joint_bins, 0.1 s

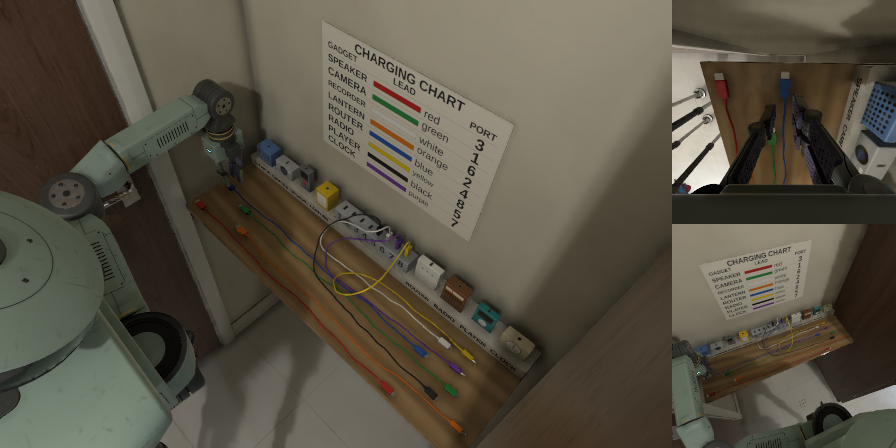R joints -87 108 90 83 72 92 -88, 633 400 58, 0 1 -100, 100 3 0, 21. Torso joints 610. Base. Camera 232 -410 960, 43 44 -79, 73 -69 1

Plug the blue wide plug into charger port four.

127 126 131 131 133 123 128 45 128 128 128 128
